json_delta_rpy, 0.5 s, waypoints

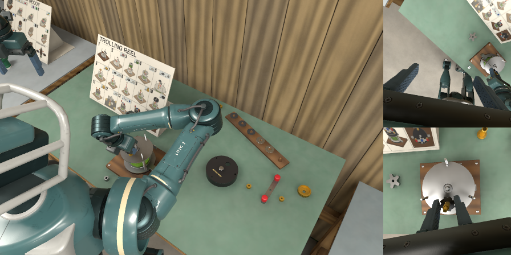R 370 -89 136, 32 -11 -94, -33 -94 0, 28. L 438 208 415, 0 0 -100, 0 -100 0, 110. Base. Camera -223 -403 990, 64 9 -77, 11 -99 -3

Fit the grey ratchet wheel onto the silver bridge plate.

{"right": {"position": {"x": -0.4, "y": 0.4, "z": -19.9}, "rotation": {"roll": 0.1, "pitch": -0.1, "yaw": 0.1}, "grip": 0.17}, "left": {"position": {"x": 0.0, "y": 0.2, "z": 0.2}}, "base": {"forward": 0.1, "left": 0.0, "turn_left": 0.0}}
